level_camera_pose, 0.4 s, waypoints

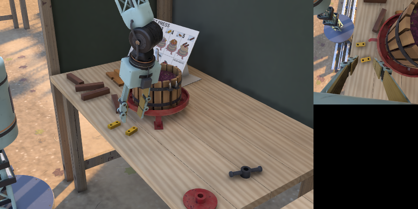R -92 680 1199, -17 96 21, 85 4 53, 63. Camera 1531, 0 47 88, 100 0 0
R477670550483596521585504553063

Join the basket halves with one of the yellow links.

R477676550473594521561500579063
